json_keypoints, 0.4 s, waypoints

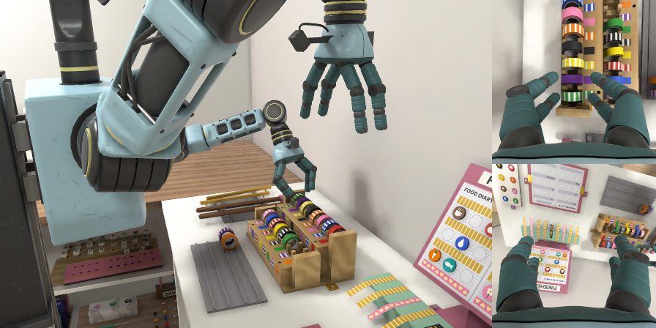R 393 -268 416, 0 0 -100, 0 100 0, 112, tips 19 -66 131, 19 66 131, -19 66 131, -19 -66 131. L 570 88 140, 2 -51 -86, -97 20 -14, 44, tips 19 30 131, 19 -30 131, -19 -30 131, -19 30 131. Base. Camera -15 -735 532, 44 85 -30, 88 -47 -3
{"right": {"points": [393.0, -267.8, 536.0, 392.7, -333.4, 415.8, 392.9, -201.7, 416.1], "thumb": [18.6, -65.8, 131.2], "index": [18.6, 65.7, 131.2], "middle": [-18.6, 65.7, 131.2], "ring": [-18.6, -65.7, 131.2]}, "left": {"points": [567.3, 150.0, 243.0, 538.6, 94.8, 135.5, 600.7, 82.1, 144.5], "thumb": [18.7, 30.3, 130.7], "index": [18.6, -29.9, 131.2], "middle": [-18.6, -30.0, 131.0], "ring": [-18.6, 30.2, 131.1]}, "base": [0.0, 0.0, 0.000]}

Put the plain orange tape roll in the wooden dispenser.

{"right": {"points": [392.1, -267.2, 536.3, 392.1, -332.8, 416.2, 392.3, -201.1, 416.4]}, "left": {"points": [438.8, 168.7, 257.3, 405.2, 103.3, 157.1, 468.6, 92.5, 163.7], "thumb": [18.7, 31.4, 130.7], "index": [18.6, -30.3, 131.2], "middle": [-18.6, -31.2, 131.0], "ring": [-18.6, 31.4, 131.1]}}
